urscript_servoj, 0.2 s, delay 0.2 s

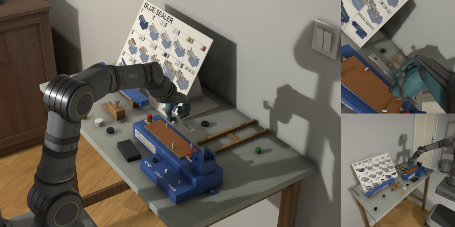R joints -7 9 17 103 -27 37 40, 513 156 122, 0 0 -100, 100 1 0, 4, tips 15 25 91, 16 47 92, 5 38 52. Torso joints 419. Base. Camera -248 -978 1018, 46 71 -54, 84 -54 0
servoj([-0.1171, 0.1593, 0.2956, 1.7923, -0.4725, 0.6408, 0.6901])
rq_move(241)
set_thumb([0.015, 0.025, 0.091])
set_index([0.016, 0.047, 0.092])
set_middle([0.005, 0.038, 0.052])
set_torso([0.419])
set_base([0.000, 0.000, 0.0000])

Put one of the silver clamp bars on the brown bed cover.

servoj([-0.1247, 0.1767, 0.2856, 1.8223, -0.5053, 0.5986, 0.7252])
rq_move(255)
set_thumb([0.017, 0.043, 0.080])
set_index([0.019, 0.030, 0.079])
